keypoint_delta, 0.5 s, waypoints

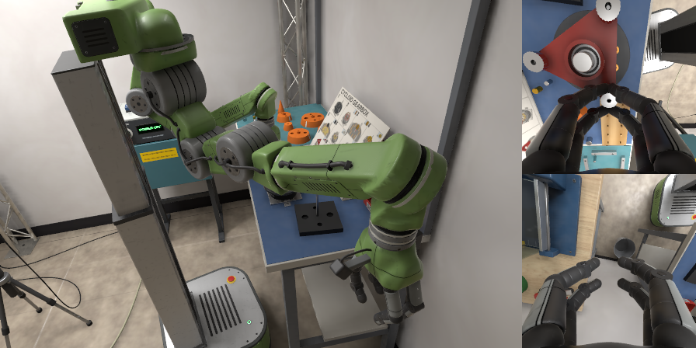R 142 480 315, 0 100 0, -39 0 92, 25, tips 18 -20 146, 18 21 146, -18 21 146, -18 -20 147. L -34 638 1032, 0 100 0, -99 -1 -12, 0, tips 19 4 147, 18 -7 146, -18 -5 146, -18 6 146. Base. Camera 759, -6 56 83, 99 11 0

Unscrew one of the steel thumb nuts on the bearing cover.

R501500500499500500499500500t500500500i500500500m500500500r500500500 L501499500502501494498501507t500490496i500513494m500513494r500487494
